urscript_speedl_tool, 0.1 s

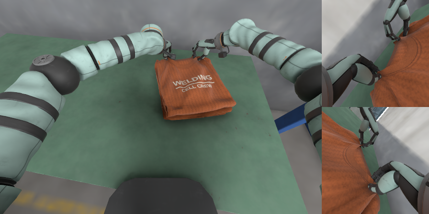R 182 389 538, -15 98 13, -75 -20 63, 13, tips 13 28 104, 18 53 105, 4 55 105. L 29 380 522, 8 98 19, -35 20 -92, 0, tips 14 -37 102, 18 -46 105, 3 -45 104. Base. Head 0 45. Camera 470, 0 85 53, 100 0 0

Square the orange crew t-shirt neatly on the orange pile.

speedl(in_tool([0.002, -0.011, -0.003, -0.25, 0.06, 0.00]), a=5) # right
rq_move(255) # right
set_thumb([0.000, 0.028, -0.013]) # right
set_index([0.000, -0.021, -0.012]) # right
set_middle([0.003, -0.011, -0.003]) # right
speedl(in_tool([0.003, -0.001, 0.001, 0.00, 0.00, 0.00]), a=5) # left
rq_move(255) # left
set_thumb([0.000, 0.000, 0.000]) # left
set_index([0.000, 0.000, 0.000]) # left
set_middle([0.000, 0.000, 0.000]) # left
set_base([0.000, 0.000, 0.00])
set_head([0.00, 0.00])
